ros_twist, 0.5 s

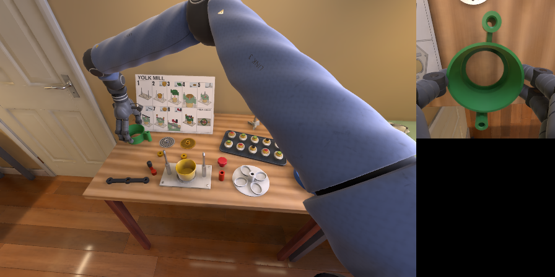R 840 241 77, 0 0 -100, -94 34 0, 93, tips 0 -60 176, 15 56 178, -15 56 178. Base. Camera 141 -14 619, 73 -12 -67, -17 -99 0

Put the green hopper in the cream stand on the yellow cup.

twist: {linear: {x: -0.106, y: -0.105, z: 0.148}, angular: {x: -0.01, y: 0.01, z: 0.06}}
gripper: {position: 0.079}
thumb: {thumb_x: 0.000, thumb_y: 0.000, thumb_z: 0.000}
index: {index_x: 0.000, index_y: 0.000, index_z: 0.000}
middle: {middle_x: 0.000, middle_y: 0.000, middle_z: 0.000}
cmd_vel: {linear: {x: 0.000, y: 0.000}, angular: {z: 0.000}}
